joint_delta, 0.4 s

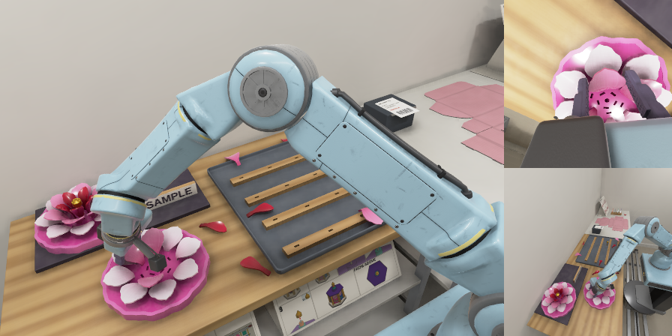R joints -31 51 21 86 -46 34 19, 540 449 62, 28 22 -93, 69 -72 3, 49. Torso joints 531. Base. Camera -27 386 615, 74 -32 -59, -45 -89 -8

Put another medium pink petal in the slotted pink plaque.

R499503498501500495504492 B500500500
